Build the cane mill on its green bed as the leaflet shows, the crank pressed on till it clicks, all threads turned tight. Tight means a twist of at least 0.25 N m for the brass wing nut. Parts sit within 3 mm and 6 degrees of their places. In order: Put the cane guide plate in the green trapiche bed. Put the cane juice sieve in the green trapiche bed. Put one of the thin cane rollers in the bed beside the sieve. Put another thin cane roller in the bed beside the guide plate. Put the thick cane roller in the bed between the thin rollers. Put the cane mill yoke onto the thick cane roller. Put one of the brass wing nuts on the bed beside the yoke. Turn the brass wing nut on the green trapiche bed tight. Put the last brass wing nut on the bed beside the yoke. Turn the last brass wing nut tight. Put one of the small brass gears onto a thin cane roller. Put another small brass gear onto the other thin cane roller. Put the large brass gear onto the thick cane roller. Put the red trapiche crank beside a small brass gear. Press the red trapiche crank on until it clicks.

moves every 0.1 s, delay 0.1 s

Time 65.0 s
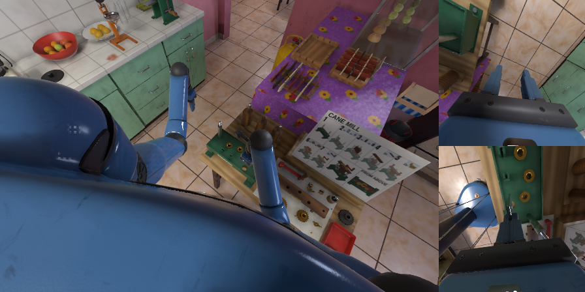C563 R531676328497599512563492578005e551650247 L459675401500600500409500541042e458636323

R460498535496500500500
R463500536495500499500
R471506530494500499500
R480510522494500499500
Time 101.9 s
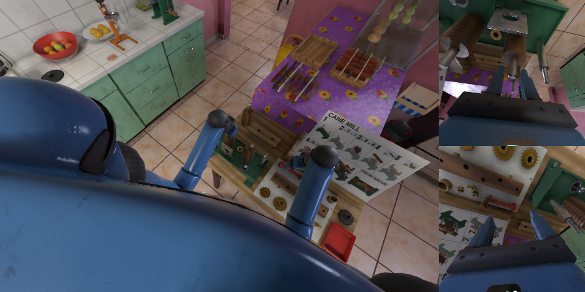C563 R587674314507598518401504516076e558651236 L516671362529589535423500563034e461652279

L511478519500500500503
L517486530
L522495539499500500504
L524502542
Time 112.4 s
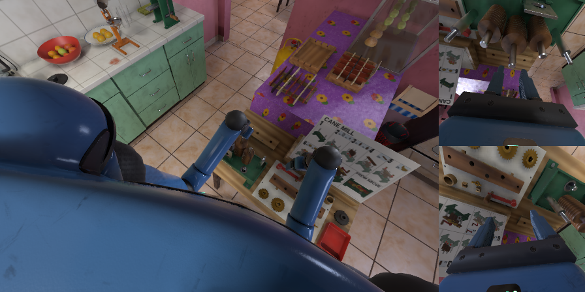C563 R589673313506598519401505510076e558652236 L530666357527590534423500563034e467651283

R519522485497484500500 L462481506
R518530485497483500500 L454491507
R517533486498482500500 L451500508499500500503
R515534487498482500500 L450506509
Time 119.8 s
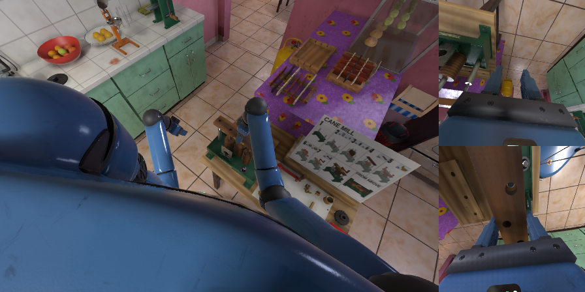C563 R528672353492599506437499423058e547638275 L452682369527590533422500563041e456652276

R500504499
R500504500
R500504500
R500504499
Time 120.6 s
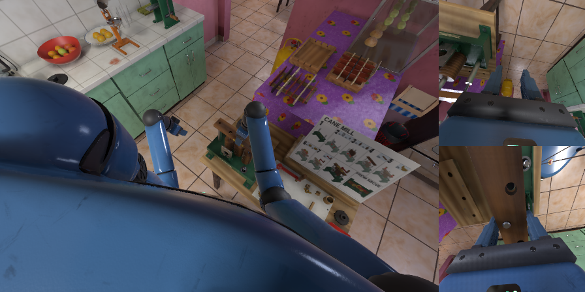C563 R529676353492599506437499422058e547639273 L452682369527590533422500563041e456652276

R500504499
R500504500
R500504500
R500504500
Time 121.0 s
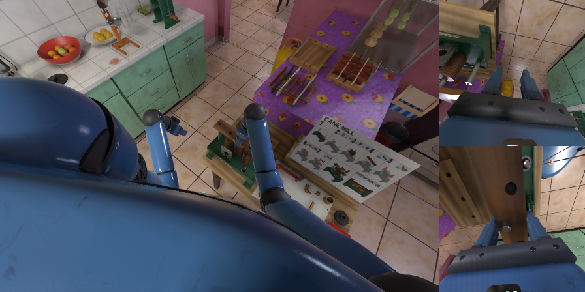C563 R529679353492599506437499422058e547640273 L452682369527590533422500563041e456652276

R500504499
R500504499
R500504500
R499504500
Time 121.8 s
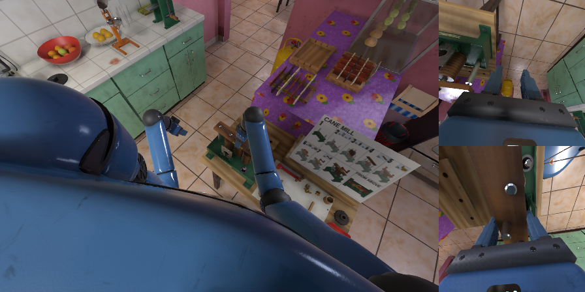C563 R528683353492599506437499423058e547640272 L452682369527590533422500563041e456652276

R500504500
R500504500
R500504499
R500504499
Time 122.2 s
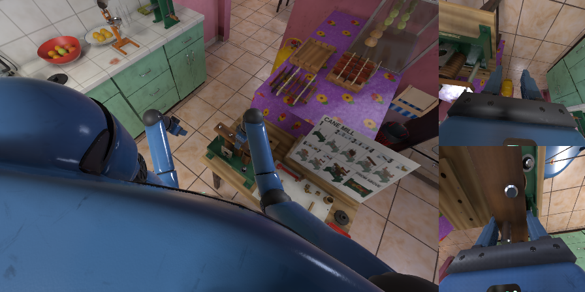C563 R529686353492599506437499423058e547640271 L452682369527590533422500563041e456652276

hold
R500500500
hold
hold
R500500500500500500518
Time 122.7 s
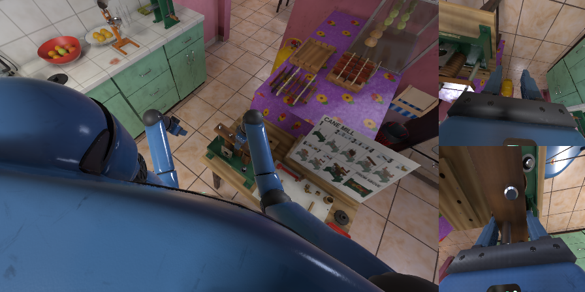C563 R529687353492599506437499422058e547640271 L452682369527590533422500563041e456652276

hold
R500499500
hold
hold
hold
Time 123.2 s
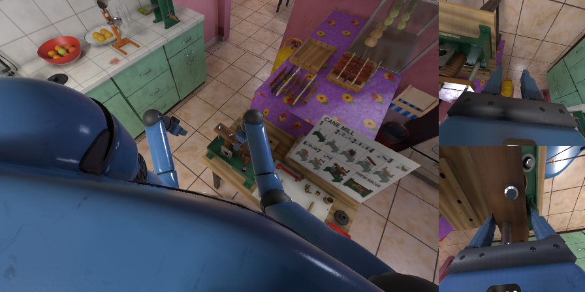C563 R529687353492599506437499422076e547640271 L452682369527590533422500563041e456652276

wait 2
R500495500
R500490500
R500485499
R501481498
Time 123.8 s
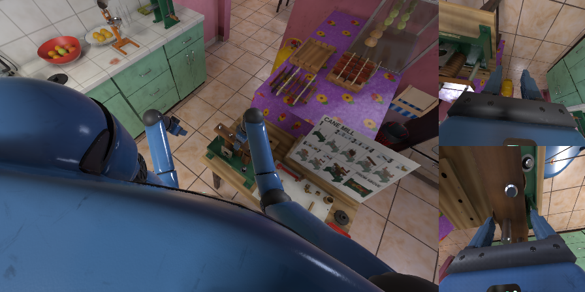C563 R529684353492599506437499423076e547640272 L452682369527590533422500563041e456652276

R507475493502500500500
R515471486504500501497
R526478476505500501500
R534488468506500501500
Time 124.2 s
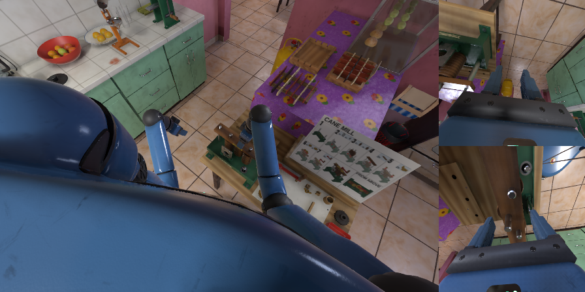C563 R533673348491599511437502423076e549642269 L452682369527590533422501563041e456652276

R538497463505500500500
R539502462504500500489
R539506463
R539509463500500499495
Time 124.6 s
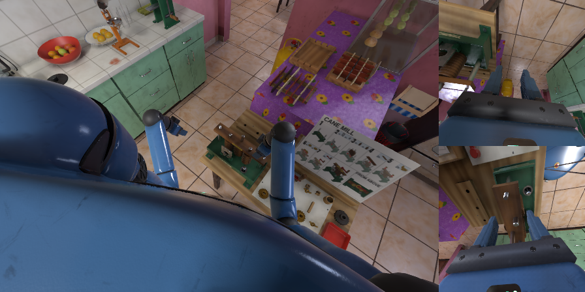C563 R552672331490598518437508423062e556650248 L452682369527590533422500563041e456652276

R538511463
R538513462499501499495
R538514462498501499500
R538515462497500499495
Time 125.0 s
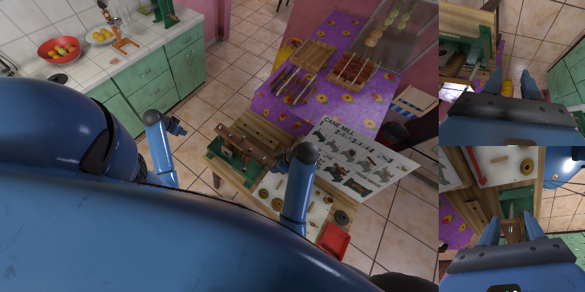C563 R569677314491598517436507423052e557652233 L452682369527590533422500563041e456652276

R537516463496500500500
R537517463496500501495
R536519463496500501500
R536520463497501501495
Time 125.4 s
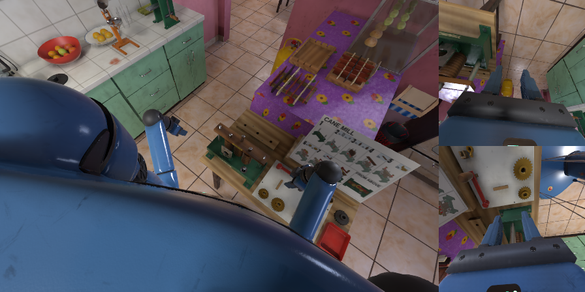C563 R583683300489599513436503423042e554652226 L452682369527590533422500563041e456652276

R536521464498501501500
R536521465499500501495
R536523465
R535525466
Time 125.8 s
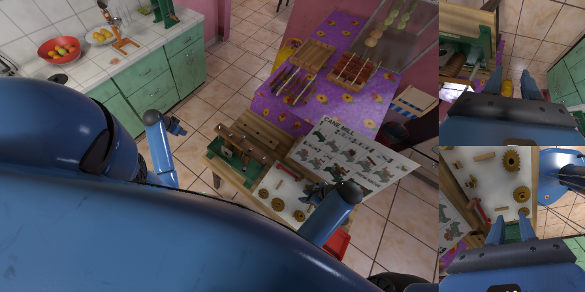C563 R601694282487598511436500423032e550652223 L452682369527590533422500563041e456652276

R534527466500501500500
R534529467
R532532469
R530535471500500500500
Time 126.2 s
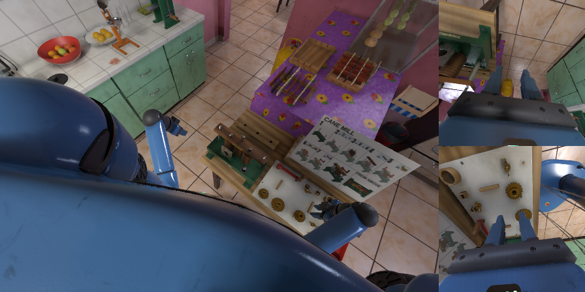C563 R614705270486598512435500424032e551652225 L452682369527590533422500563041e456652276

R527540474
R523543478
R515541485
R508536492500501500500
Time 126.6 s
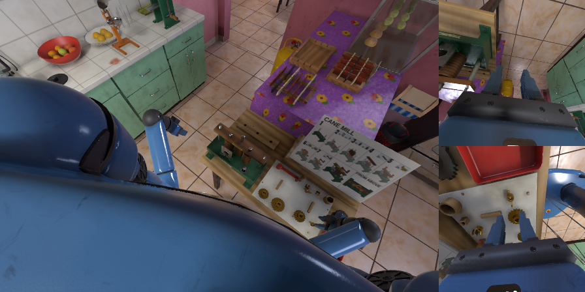C563 R624722259485598512435500424032e557652228 L452682369527590533422500563041e456652276

R503521497
hold
R500500499
hold
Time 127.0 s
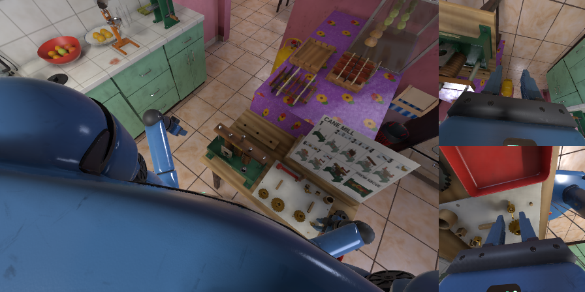C563 R625730258485598513435500424032e560652229 L452682369527590533422500563041e456652276

R500501500
R500507501500498500500
R500513501500497500500
R500516500500498500500
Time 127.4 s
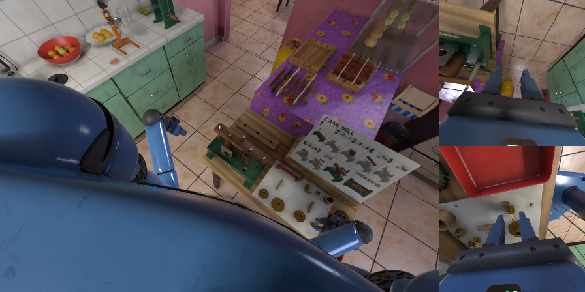C563 R625733258485598512436500423032e561652229 L452682369527590533422500563041e456652276

R500517500
R500514500
R500510500500500500468
R500506500
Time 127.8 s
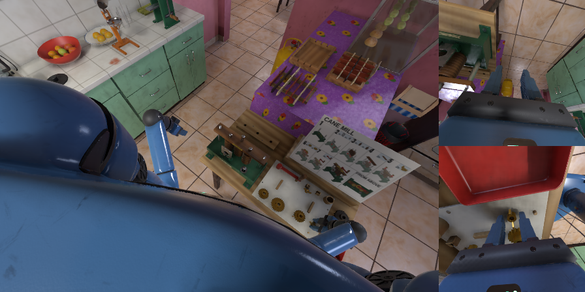C563 R625739258485598512437500422032e563652230 L452682369527590533422500563041e456652276

hold
hold
hold
hold
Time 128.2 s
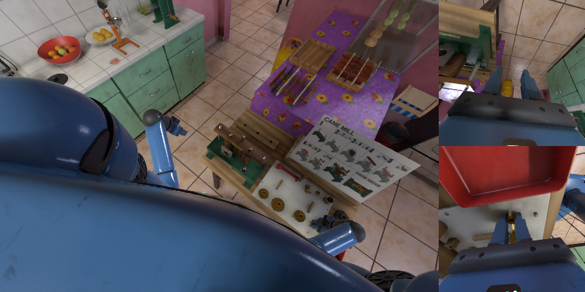C563 R625740258485598512437500422019e564652230 L452682369527590533422500563041e456652276

hold
hold
R500490500
R499480501
R493472506500501500500
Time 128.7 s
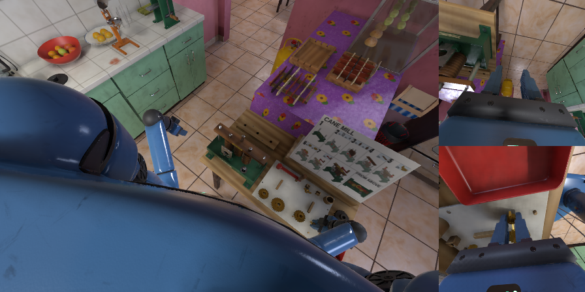C563 R625737258485598512437500422018e563652230 L451682369527590533422500563041e456652276

R487467513500503500500
R480465520500504500500
R474465526500504500500
R472467530501504501500
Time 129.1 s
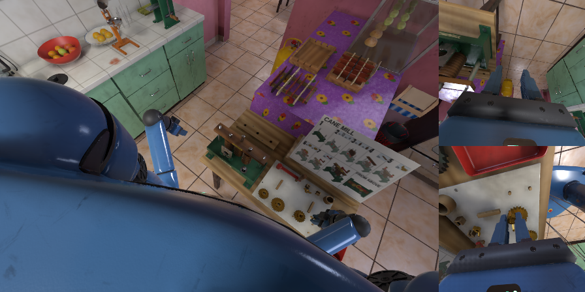C563 R619722265487598512433500425018e555652228 L452682369527590533422500563041e456652276

R471468531501504501500
R470469531500504501500
R469471531500505501500
R469471532501505501500
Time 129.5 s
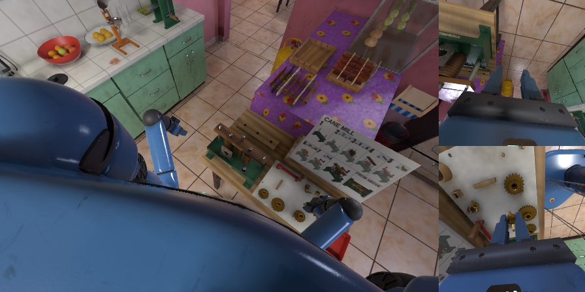C563 R604707280488598513428500431018e549652223 L452682369527590533422500563041e456652276

R469472533501504501500
R468473533501504501500
R468473534501504501500
R468473534500504501500
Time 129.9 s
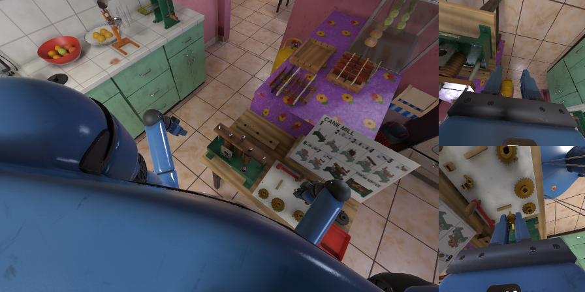C563 R592696293488598515424501435018e550652222 L452682369527590533422500563041e456652276

R468474534500505501500
R468475534500505501500
R468475535501504501500
R467476535501504501500
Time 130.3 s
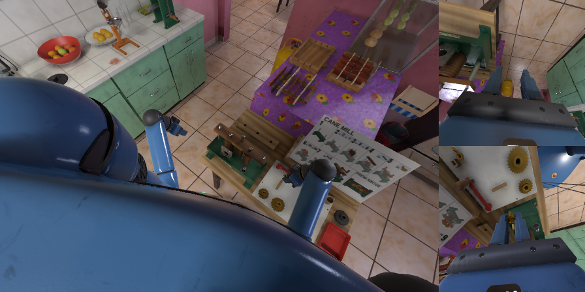C563 R576683309489598515419500441018e556652230 L452682369527590533422500563041e456652276

R466477535501504501500
R466479536502505500500
R467482536502505500500
R471492530500503501500
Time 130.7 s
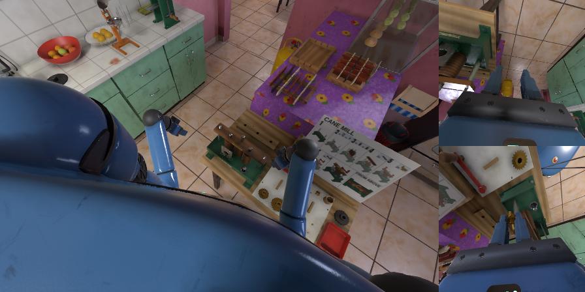C563 R562674325491598518415502447018e557651243 L452682369527590533422500563041e456652276

R478502522498502501500
R489504512499502501500
hold
hold
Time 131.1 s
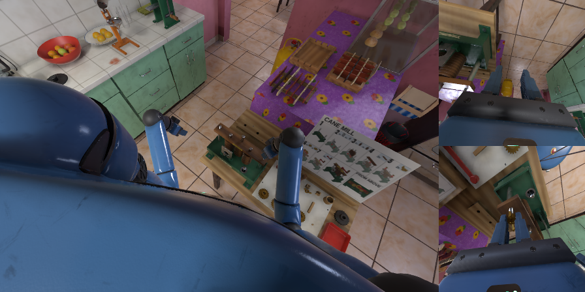C563 R556675331490598517414500449018e557650248 L452682369527590533422500563041e456652275

hold
hold
R499502500
R499503500
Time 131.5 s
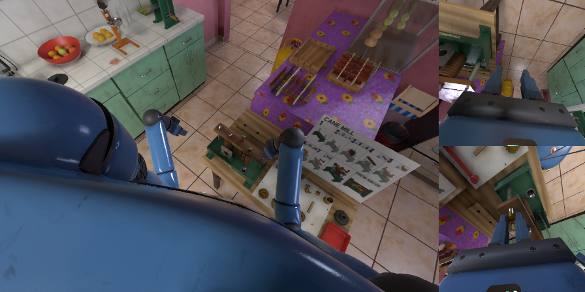C563 R556675331490598517414500449018e557650248 L452682369527590533422500563041e456652276

R500504499
R500505499
R500505499
R500505500
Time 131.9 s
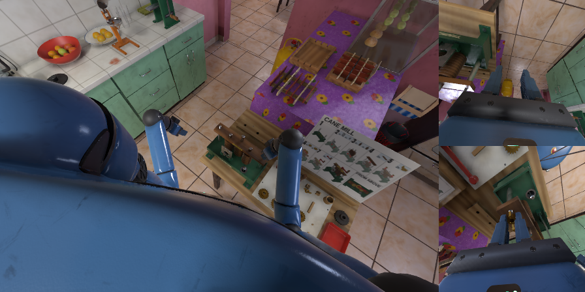C563 R556677331490598517414500449018e556650247 L452682369527590533422500563041e456652276

R500505500
R500504500
R500505500
R500505500
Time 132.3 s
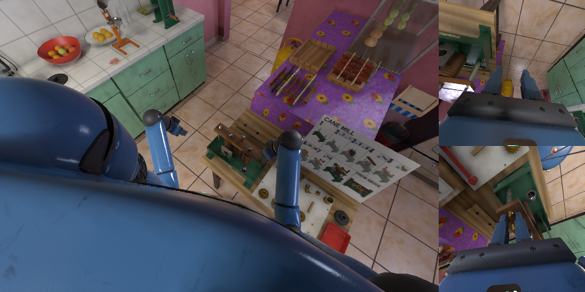C563 R556680331490598517414500449018e556650246 L452682369527590533422500563041e456652276

hold
hold
R500500499500500500528
hold
hold
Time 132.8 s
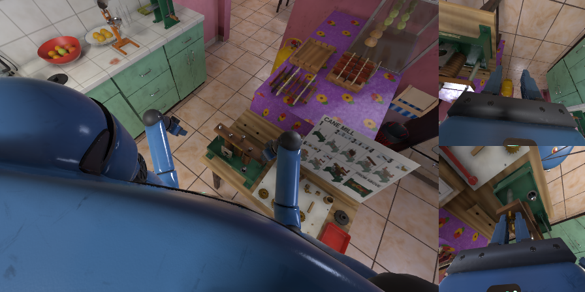C563 R556680331490598517414500449018e556650246 L452682369527590533422500563041e456652276

hold
hold
R500499500
hold
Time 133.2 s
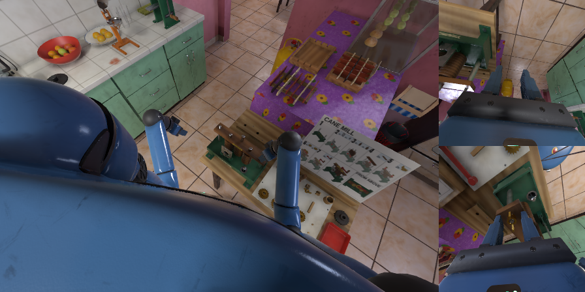C563 R556680331490598517414500449046e556650246 L452682369527590533422500563041e456652276

hold
hold
hold
R498498512
R498496524
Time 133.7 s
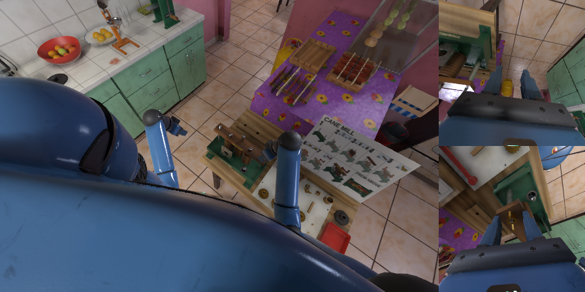C563 R555680333490598517414500449046e556650248 L452682369527590533422500563041e456652276

R507495525
R517496518
R522497507
R524498497
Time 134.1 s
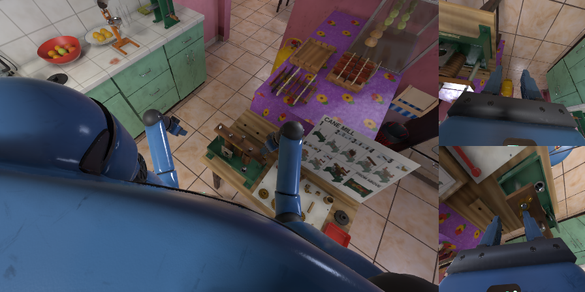C563 R561679340490598516414499449047e559647255 L452682369527590533422501563041e456652275

R521499488
R515500481
R506500477
R497501476
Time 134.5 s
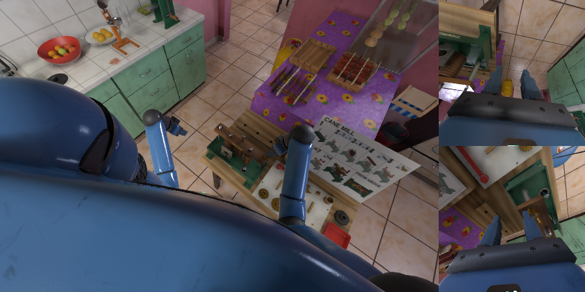C563 R567678334490598517414500449046e559648252 L452682369527590533422500563041e456652276

R486501482
R478500490
R477500501
R479501510
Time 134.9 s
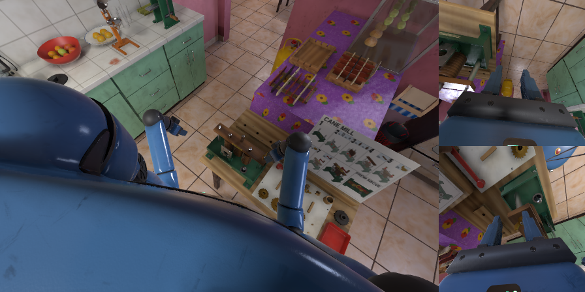C563 R561679329491598517414501450046e557650245 L451682369527590533422500563041e455652276

R483500519
R484500522
R491501525
R509501522
